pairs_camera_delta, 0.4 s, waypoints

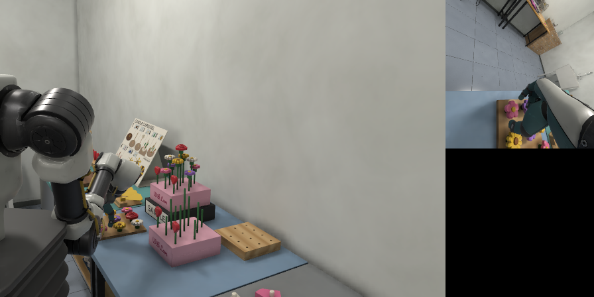R -408 248 1244, -3 88 47, -99 -7 8, 31, tips 15 15 124, 15 79 125, 6 44 74, -10 40 66, -21 39 60. Base. Camera 587, 5 -97 -22

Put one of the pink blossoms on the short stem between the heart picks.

position x=+0 y=+17 z=+4 grip=-11 thumb thumb_x=+0 thumb_y=+8 thumb_z=+0 index index_x=+0 index_y=-8 index_z=+0 middle middle_x=+0 middle_y=+0 middle_z=+0 ring ring_x=+0 ring_y=+0 ring_z=+0 little little_x=+1 little_y=+0 little_z=+0 | base forward=+0 left=+0 turn_left=+0.0
